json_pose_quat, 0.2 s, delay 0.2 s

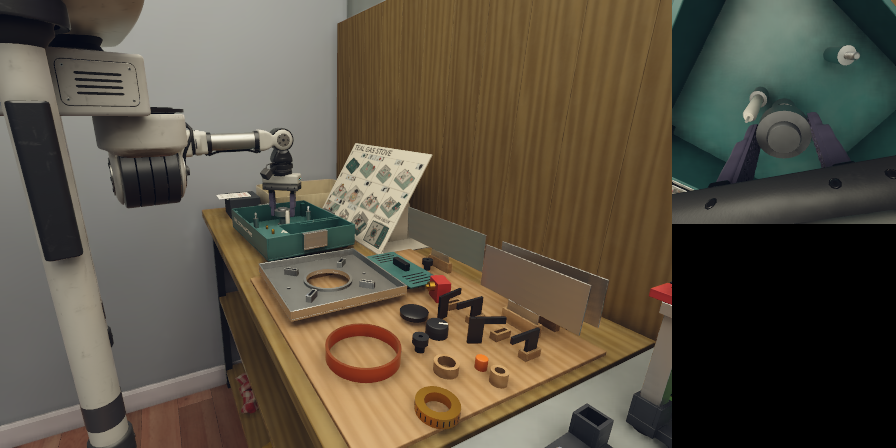R 649 308 921, -1 0 -100, -70 71 0, 51. Base. Camera 139 -685 1217, 56 78 -29, 81 -58 1
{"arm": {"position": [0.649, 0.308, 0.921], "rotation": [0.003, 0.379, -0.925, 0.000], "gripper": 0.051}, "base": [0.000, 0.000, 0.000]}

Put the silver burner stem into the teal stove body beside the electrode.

{"arm": {"position": [0.649, 0.308, 0.919], "rotation": [0.003, 0.379, -0.926, 0.000], "gripper": 0.063}}
